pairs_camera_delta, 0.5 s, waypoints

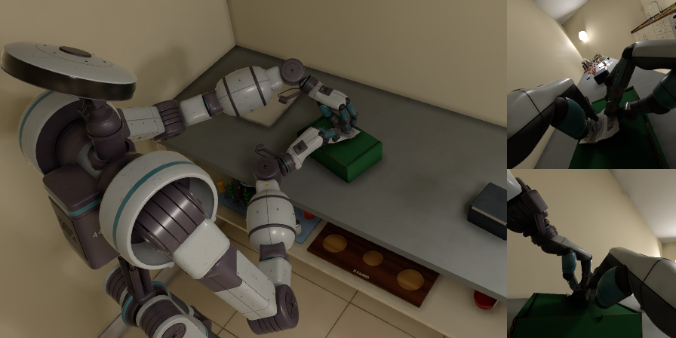R 248 -106 1810, 73 -16 67, 47 -59 -65, 0, tips 22 50 152, 30 63 155, 6 62 152. L 302 -136 1843, 47 74 48, -72 0 69, 0, tips 21 -50 152, 30 -65 155, 6 -63 154. Base. Camera 2215, -15 -69 -71

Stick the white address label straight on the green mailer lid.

R: position x=+1 y=+1 z=+2 rotation rx=-0.2 ry=-0.1 rz=+0.1 thumb thumb_x=-1 thumb_y=-3 thumb_z=+0 index index_x=+0 index_y=+1 index_z=+0 middle middle_x=+0 middle_y=+0 middle_z=+0 | L: position x=+3 y=+11 z=+11 rotation rx=-0.1 ry=+0.0 rz=-0.1 thumb thumb_x=+1 thumb_y=-8 thumb_z=-2 index index_x=-1 index_y=+7 index_z=-2 middle middle_x=+0 middle_y=+2 middle_z=-1 | base forward=+0 left=+0 turn_left=+0.0
